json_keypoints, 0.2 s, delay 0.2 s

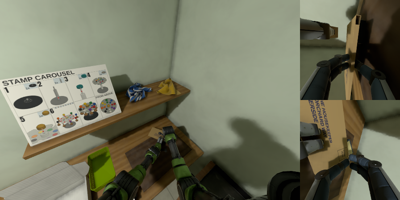R 677 -273 119, 65 -40 -65, 55 -34 76, 0, tips 0 -9 145, 12 5 145, -12 5 145. L 674 -196 63, 84 -50 -20, -17 10 -98, 2, tips 0 11 146, 12 -8 146, -12 -8 146. Base. Camera 122 -13 945, 80 -10 -58, -13 -99 0
{"right": {"points": [599.1, -224.6, 197.0, 671.5, -269.4, 111.8, 682.5, -276.2, 127.1], "thumb": [0.0, -8.7, 144.7], "index": [11.5, 5.1, 145.5], "middle": [-11.5, 5.0, 145.5]}, "left": {"points": [572.5, -136.5, 87.2, 672.0, -194.9, 52.6, 675.7, -197.1, 73.7], "thumb": [0.0, 10.6, 145.6], "index": [11.5, -8.1, 145.9], "middle": [-11.5, -8.0, 146.1]}, "base": [0.0, 0.0, 0.000]}

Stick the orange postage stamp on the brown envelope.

{"right": {"points": [597.9, -224.6, 192.8, 670.5, -269.2, 107.6, 681.5, -276.0, 122.9], "thumb": [0.0, -3.0, 143.4], "index": [11.5, -0.1, 143.2], "middle": [-11.5, 0.4, 143.4]}, "left": {"points": [572.5, -136.6, 84.2, 672.0, -195.0, 49.8, 675.5, -197.1, 69.3], "thumb": [0.0, -7.9, 136.5], "index": [11.5, 6.6, 139.2], "middle": [-11.5, 5.5, 140.1]}, "base": [0.1, -0.1, 0.000]}
